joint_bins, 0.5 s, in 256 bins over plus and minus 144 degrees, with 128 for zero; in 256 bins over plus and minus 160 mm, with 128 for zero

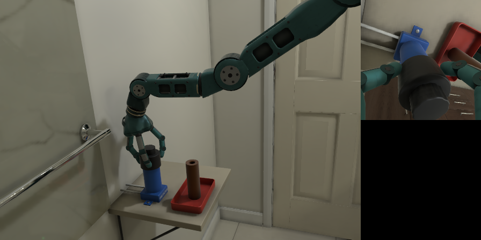R joints -9 48 42 -7 -66 -163, 621 83 139, -25 3 -97, -96 11 26, 63, tips 0 -39 152, 34 20 152, -35 20 152. Torso joints 844. Base. Camera 124 935 618, 38 -86 -34, -92 -38 -8

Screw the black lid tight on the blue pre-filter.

128 130 124 114 114 179 78 128 151 117 100 112 111 155 112 110 128 128 128 128
